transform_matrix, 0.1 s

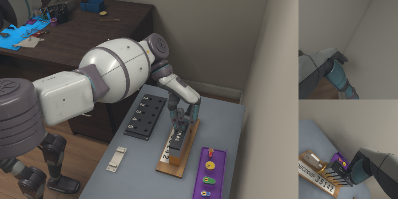R 790 -4 977, -1 -44 -90, 100 -9 3, 0, tips 20 47 153, 26 63 154, 9 54 91. L 612 532 1298, 78 -26 -57, -23 -96 14, 119, tips 21 13 152, 30 -130 154, 6 -130 154. Camera 884 -542 1642, -24 67 -71, 96 28 -6
right matrix: 0.098 0.995 -0.012 0.790 0.895 -0.094 -0.436 -0.004 -0.435 0.032 -0.900 0.977; gripper: 0.000; thumb: 0.020 0.047 0.153; index: 0.026 0.063 0.154; middle: 0.009 0.054 0.091
left matrix: 0.585 -0.226 0.779 0.612 -0.021 -0.964 -0.265 0.532 0.811 0.139 -0.569 1.298; gripper: 0.119; thumb: 0.021 0.013 0.152; index: 0.030 -0.130 0.154; middle: 0.006 -0.130 0.154

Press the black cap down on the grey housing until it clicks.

right matrix: 0.094 0.995 -0.017 0.790 0.895 -0.092 -0.436 -0.005 -0.435 0.026 -0.900 0.958; thumb: 0.022 0.057 0.151; index: 0.027 0.057 0.153; middle: 0.009 0.054 0.089
left matrix: 0.586 -0.227 0.778 0.614 -0.021 -0.964 -0.265 0.531 0.810 0.139 -0.570 1.297
